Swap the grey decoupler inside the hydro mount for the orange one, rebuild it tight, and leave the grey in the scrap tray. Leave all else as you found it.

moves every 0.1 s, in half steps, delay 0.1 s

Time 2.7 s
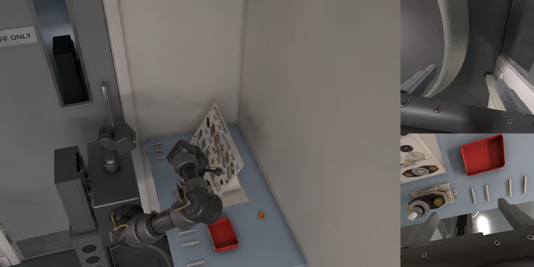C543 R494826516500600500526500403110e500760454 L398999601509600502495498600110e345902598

hold
R500498500 L500498500
R500490500e500492500 L500492500e500492500
R500482500e500482500 L500482500e500482500
R500472500e500470500 L500472500e502472499
R500464500e500464500 L500464500e502462499
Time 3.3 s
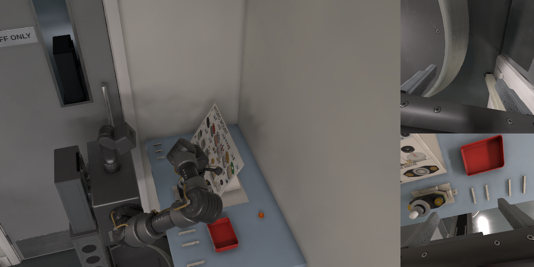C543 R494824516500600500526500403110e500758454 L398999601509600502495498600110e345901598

R500456500e500456500 L500456500e500456500
R500448500e497452499 L500448500e496452500
R500444500e496450500 L500444500e493450500
R500450500e497452499 L500450500e496452500
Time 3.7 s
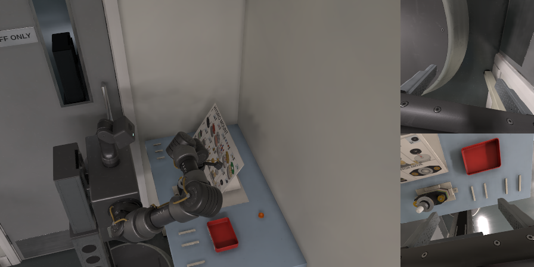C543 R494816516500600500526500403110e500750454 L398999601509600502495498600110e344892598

R500454500e500454500 L500452500e498454501
R500456500e500456500 L500456500e500456500
R500456500e500456500 L500456500e500456500
R500456500e500456500 L498458501e500456500
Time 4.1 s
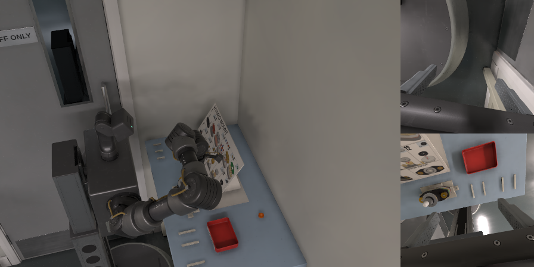C543 R494806516500600500526500403110e499740454 L398997601509600502495498600110e343883598

R500458500e500456500 L500458500e501456502
R500456500e500456500 L500456500e500456500
R500456500e500458500 L500456500e500456500
R500458500e502458499 L500458500e500456500
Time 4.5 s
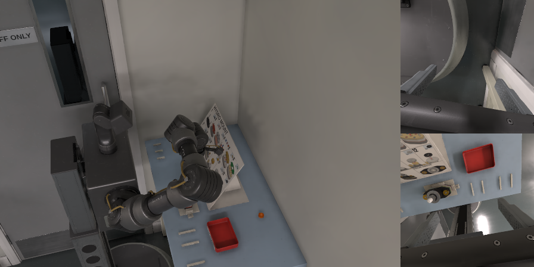C543 R494797516500600500526500404110e499731454 L398988601509600502495498600110e344874598

R500456500e500456500 L500456500e500456500
R500456500e500456500 L500456500e500456500
R500458500e500458500 L500458500e500458500
R500460500e502460499 L500460500e502460499
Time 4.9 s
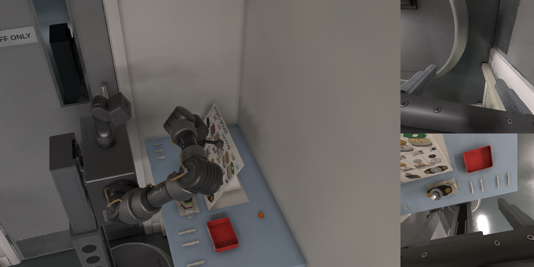C543 R495788516500600500526500403110e499722454 L398979601509600502495498600110e344865598

R500458500e500458500 L500458500e500458500
R500458500e500458500 L500458500e500458500
R500458500e500458500 L500458500e500458500
R498456501e500456500 L500456500e500456500
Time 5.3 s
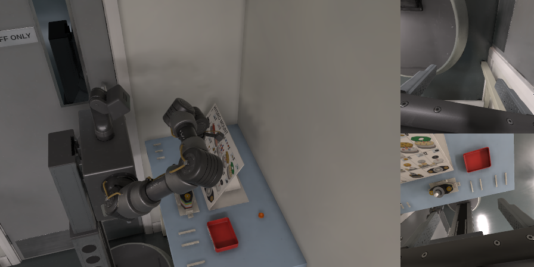C543 R495779516500600500526500403110e499714454 L398971601509600502495498600110e344856598

R500456500e500456500 L500456500e500456500
R500456500e500456500 L498456501e500456500
R500456500e500456500 L500456500e500456500
R500458500e502456499 L500458500e502456499
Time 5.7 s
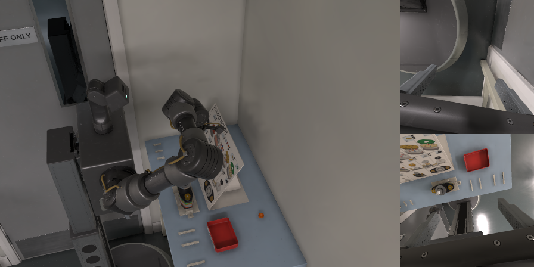C543 R494770516500600500526500403110e499705454 L398962601509600502495498600110e344847598

R499458498e502456499 L500458500e502456499
R499456498e502456499 L500456500e500454500
R500460500e503458501 L500460500e503458501
R500466500e506462501 L500466500e507460500
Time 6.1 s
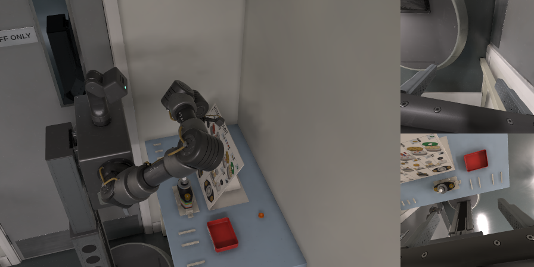C543 R494762516500600500526500403110e499696454 L398953601509600502495498600110e344838598

R500476500e506472501 L500476500e507470500
R500486500e502484499 L502486499e503484501
hold
hold
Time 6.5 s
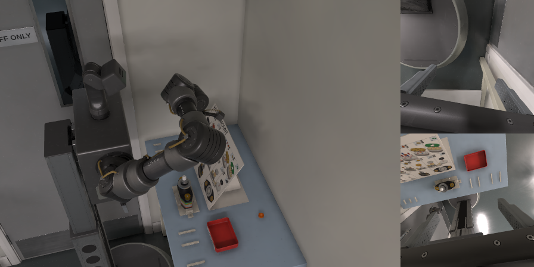C543 R494757516500600500526500403110e500690454 L398948601509600502495498600110e345832598

hold
hold
hold
R500498500500542500500e473474491
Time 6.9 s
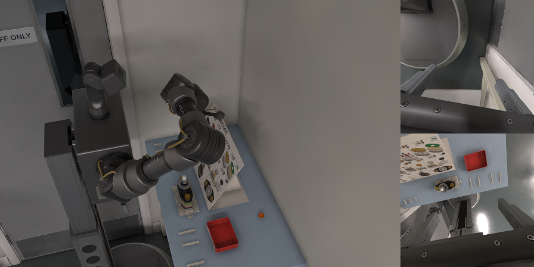C543 R494756516500600500526500403110e500690454 L398948601509600502495498600110e345832598

R500498500500586500500e445450485
R499498498500608500500e442450488
R497498499500610500500
R500498500500610500500e491494497
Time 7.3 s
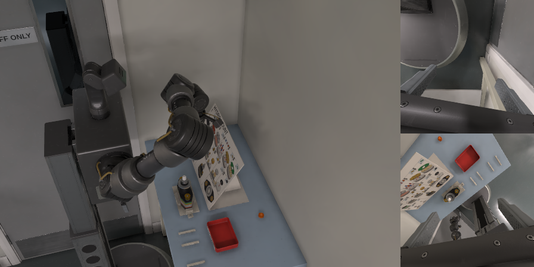C543 R494756516500600500470500405110e492683452 L398948601509600502495498600110e345832598

R503500501500612500500
R503500501502610499500
R500500500502610499500e492496495
R498498501500608500500e482488495
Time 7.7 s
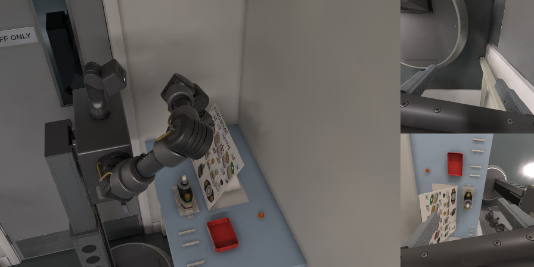C543 R495756516500600500412500453110e492683452 L398948601509600502495498600110e345832598

R497498499500610500500
R498500501500610500500e499498498
R503500501500612500500
R504500500500610500500
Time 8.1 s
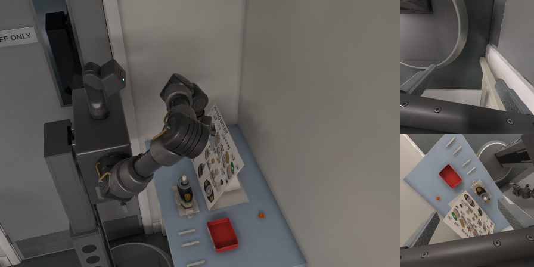C543 R494756517500600500404500528110e490681452 L398948601509600502495498600110e345832598

R502500499500610500500
R497500499502610499500e502502496
R497500499500610500500
R500500500500610500500
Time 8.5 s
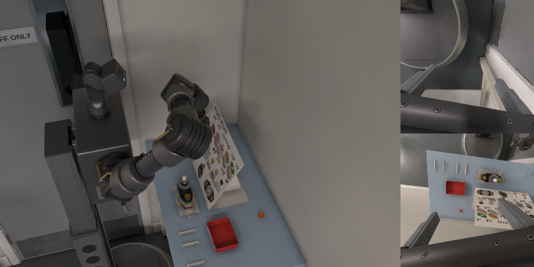C543 R494756516500600500451500587110e491682452 L398948601509600502495498600110e345832598

R500500500500610500500e503504501
R501500502500610500500e496498498
R500498500500610500500e483488496
R500498500500612500500
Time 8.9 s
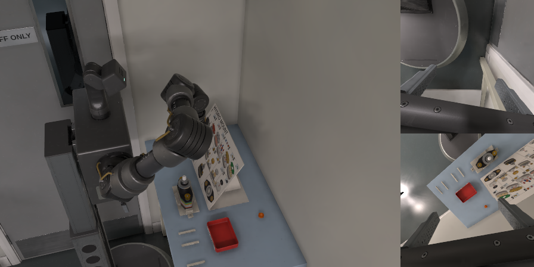C543 R495756517500600500525500597110e491682452 L398948601509600502495498600110e345832598

R497506502500606500493e498498501
R491540523500580500500
R487576542500552500486
R481598555501538502500
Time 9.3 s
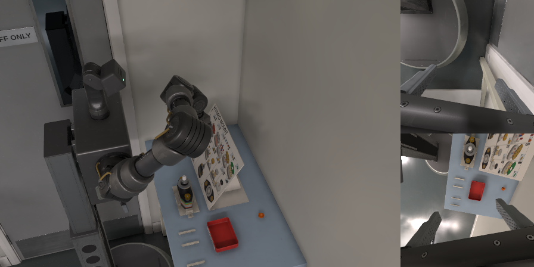C543 R493761519501600500579500562097e491682454 L398948601509600502495498600110e345832598

R479602559501536502493e553538582
R478602557500536500500e547538591
R477600556500536500493e543544596
R477600556502534499500e540554598
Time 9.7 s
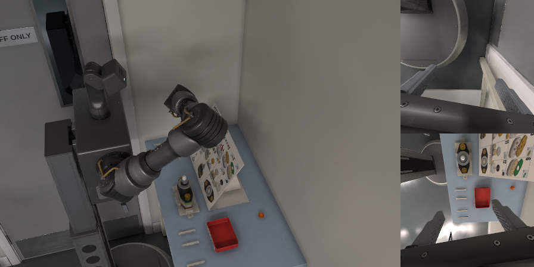C543 R489782530500600499592500540083e502689470 L398948601509600502495498600110e345832598

R479600556502534499492e535560599
R481600555500534500500e529566600
R479600556500536500493e525570601
R479600556502536499500e517574596
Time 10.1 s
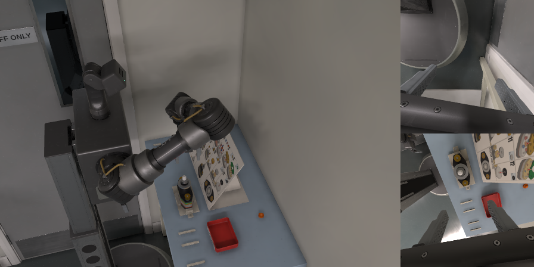C543 R485802542500600499599500516068e509701491 L398948601509600502495498600110e345832598

R478600555502534499493e512580592
R478600555502534499500e506584587
R482592552502532499500e500580577
R488560534502522499500e499552546
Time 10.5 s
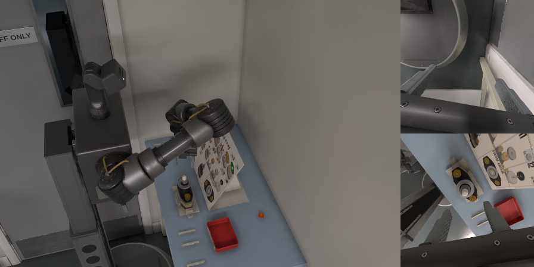C543 R480822553500600499600500491060e512717510 L398948601509600502495498600110e345832598

R494524513
hold
hold
hold
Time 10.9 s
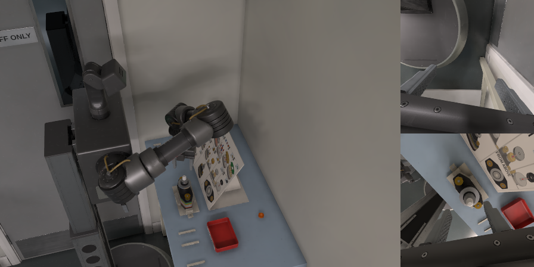C543 R479828556501600500599499484060e511724516 L398948601509600502495498600110e345832598

hold
R501500502
R501500502
R503500501
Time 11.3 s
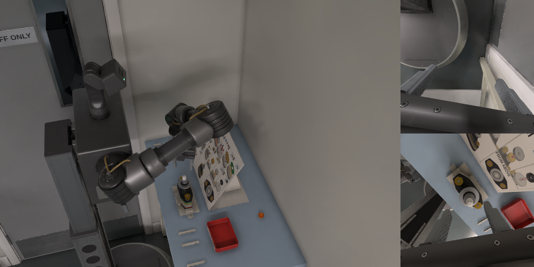C543 R479828556501600500599499485060e511724516 L398948601509600502495498600110e345832598

hold
hold
hold
R490526533500500500483
R484554560500500500478
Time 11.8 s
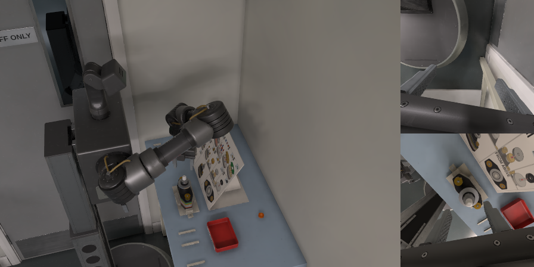C543 R480828556501600500599499485060e511724516 L398948601509600502495498600110e345832598

R485584558
R493596533500500500486e501604535
R497596509e514620510
R501586497e517622494
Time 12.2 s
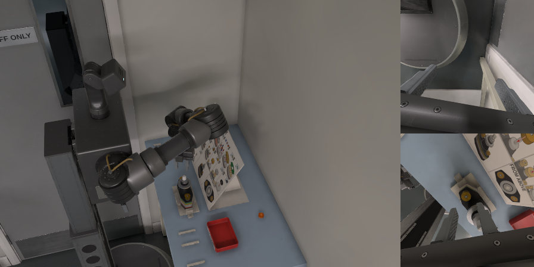C543 R477842566500600499599500485036e509739526 L398948602509600502495499600110e345832598

R502570496e511602488
R502552499
R498530501 L498500501
hold
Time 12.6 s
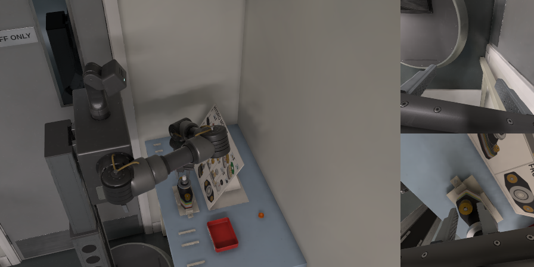C543 R477857566500600500599500485036e511759525 L398948601509600502495498600110e345832598

hold
hold
hold
hold
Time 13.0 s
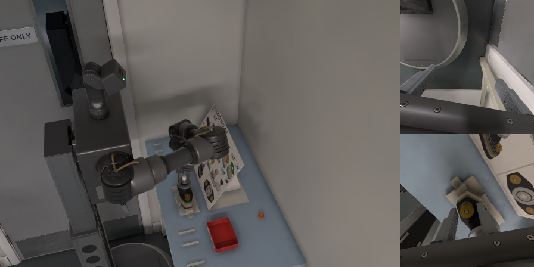C543 R477859566500600500599500485036e511760525 L398948601509600502495498600110e345832598

hold
R498500501
hold
hold
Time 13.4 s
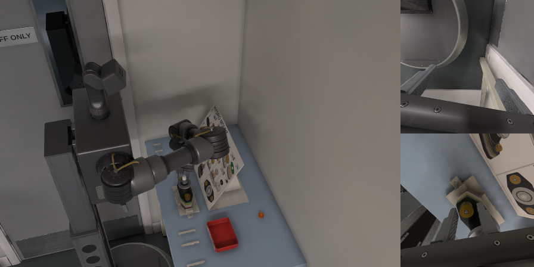C543 R477859566500600500599500485036e511760525 L398948601509600502495498600110e345832598

hold
R499502498500500500494
R499504498500500500477
hold
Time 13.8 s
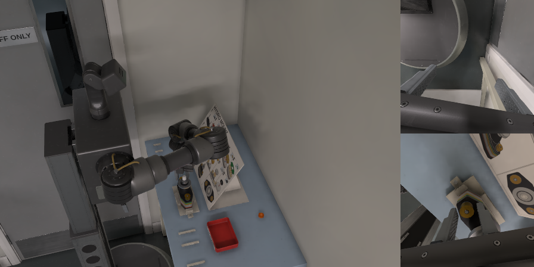C543 R477859566500600500599500485036e511760525 L398948601509600502495498600110e345832598

hold
hold
R500500500500492500500
R500500500500454500500
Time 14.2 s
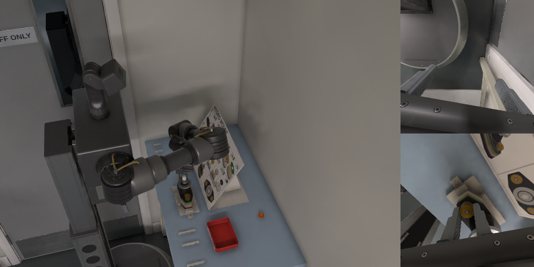C543 R477859566500600500599500485023e511761525 L398948601509600502495498600110e345832598

R500500500500412500500e498494504
R500500500500386500500e500498500
R500500500500390500510
R499500498500426500506
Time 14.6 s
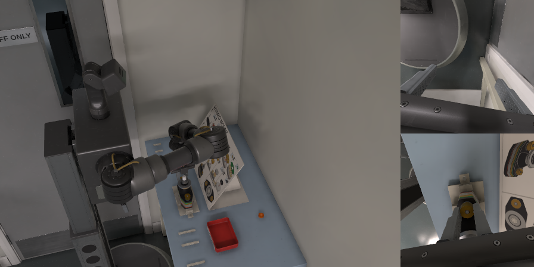C543 R477859566500600500590500544023e511760526 L398948601509600502495498600110e345832598

hold
hold
R502498499500508500500
R502500499500546500500
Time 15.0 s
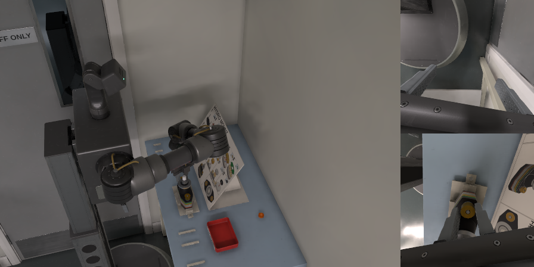C543 R476859566500600500578500563029e511759526 L398948601509600502495498600110e345832598

R501500497497582499500
R501500487491568497500
R503500479485530495500
R493500507
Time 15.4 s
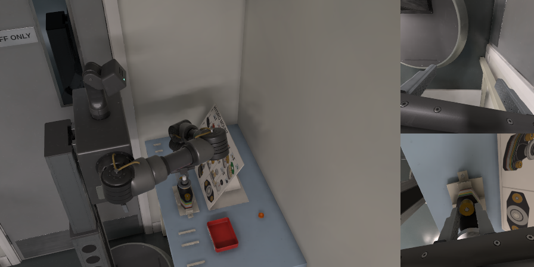C543 R477859564501600496596500527029e511762525 L398948601509600502495498600110e345832598

R483500540496500498500e467492545
R491500541e473494536
R508498519
R519498478
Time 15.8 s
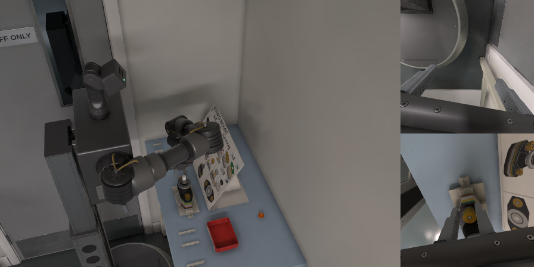C543 R475859569502600492597500526029e506761532 L398948601509600502495498600110e345832598

R519500449
R508502450
R490500478
R479500523
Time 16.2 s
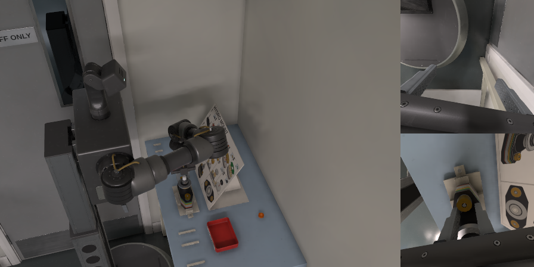C543 R478859562502600493597500526029e510760527 L398948601509600502495498600110e345832598

R480500554
R492500550
R507500522
R518500476
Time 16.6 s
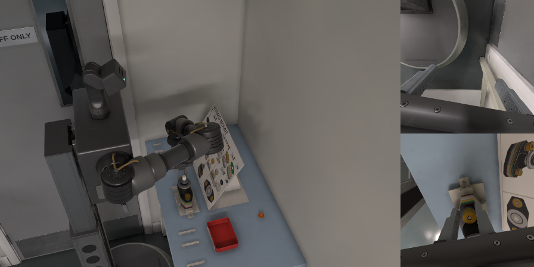C543 R476859569502600492597500526029e506761532 L398948602509600502495499600110e345832598

R518500448
R507500452500500500500
R493500478
R479500523e481496526
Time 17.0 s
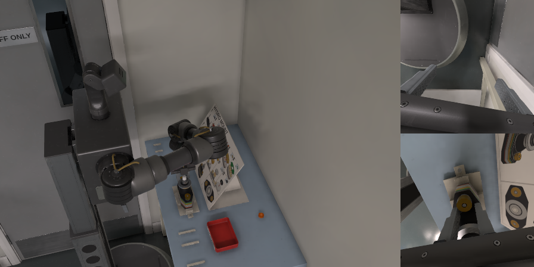C543 R478859562502600493597500526029e510761527 L398948601509600502495498600110e345832598

R480498554
R491498549
R508500519
R520500475
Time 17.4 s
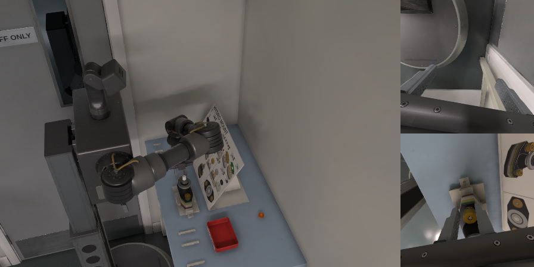C543 R475859569502600492597500526029e506761532 L398948602509600502495499600110e345832598

R520500446
R509500451
R491500479
R478500524
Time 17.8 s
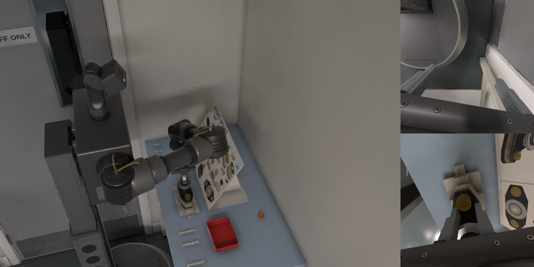C543 R478859562502600493597500526029e510760527 L398948601509600502495498600110e344832598

R478500555
R490500551
R505500523
R521500477
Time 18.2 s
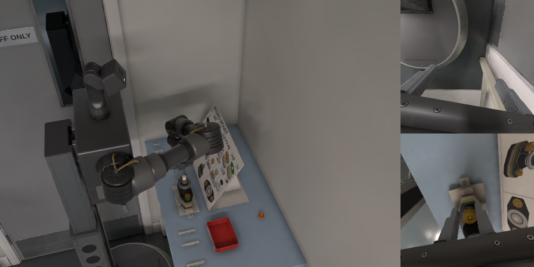C543 R476859569502600492597500526029e506761532 L398948602509600502495499600110e345832598

R520500446
R508500450
R491500479
R483500525e481496526
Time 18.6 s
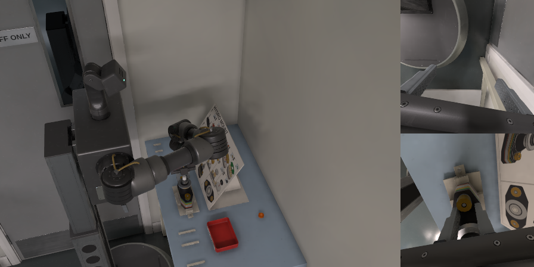C543 R478859562502600493597500526029e510761526 L398948601509600502495498600110e344832598

R485500555
R489498550
hold
hold
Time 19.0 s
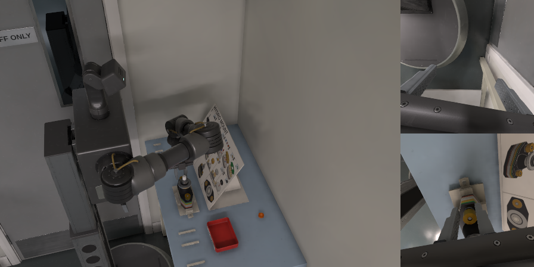C543 R475859570502600492597500526029e506761532 L398948602509600502495499600110e345832598

hold
hold
R504502502
R510502501
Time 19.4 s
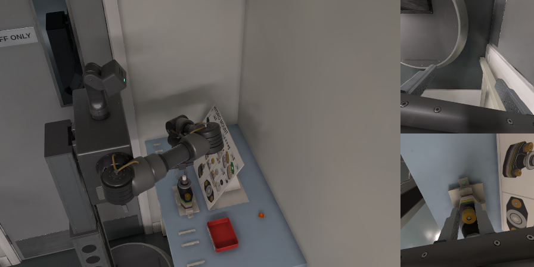C543 R476859569502600493597500526029e506761532 L398948601509600502495498600110e345832598

R516500473
R517500449
R508500450
R493500478
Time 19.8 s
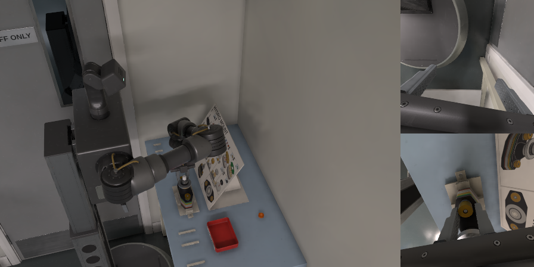C543 R478859563502600493597500526029e509761528 L398948601509600502495498600110e345832598

R481500522
R479500552
R489500550
R505500523
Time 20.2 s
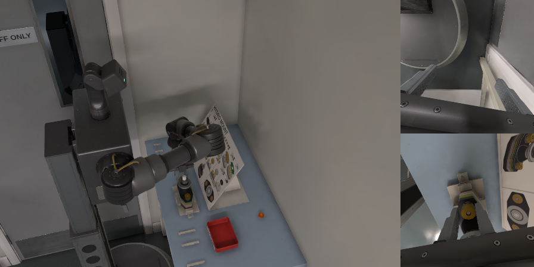C543 R476859568502600492597500526029e507761530 L398948601509600502495498600110e345832598

R519498478
R520498446e530492462
R507500452e520494473
R493500478
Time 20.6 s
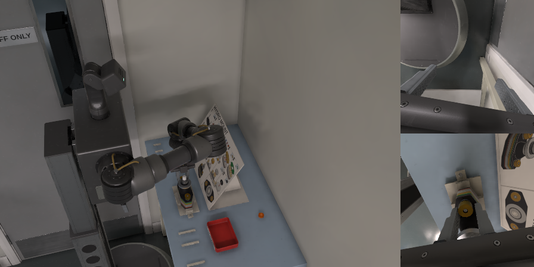C543 R478859563502600493597500526029e509761528 L398948601509600502495498600110e345832598

R479502523
R479500552
R491500549
R507500522
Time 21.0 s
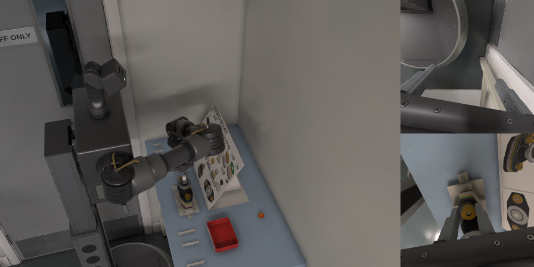C543 R476859568502600492597500526029e507761530 L398948601509600502495498600110e345832598

R519500478
R518500448
R508500450
R494500480
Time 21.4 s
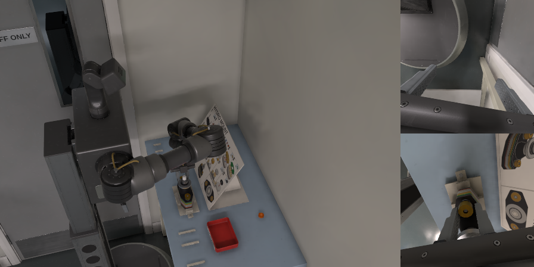C543 R478859563502600493597500526029e509761528 L398948601509600502495498600110e345832598

R480500525
R479498552
R493498548
R508500519e493492512
